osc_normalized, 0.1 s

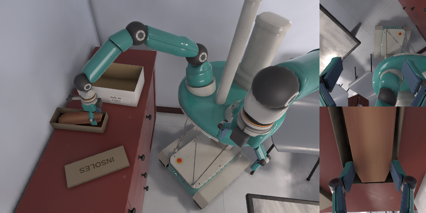R 596 -302 58, 0 -2 -100, -70 -72 1, 61. L 429 291 404, 0 0 -100, 0 -100 0, 96. Camera 744 375 910, -39 -49 -78, -78 62 0

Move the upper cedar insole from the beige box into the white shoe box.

[-0.092, 0.066, 0.001, -0.011, 0.001, 0.048, -0.08, 0.000, 0.000, 0.000, 0.000, 0.000, 0.000, -1.00]
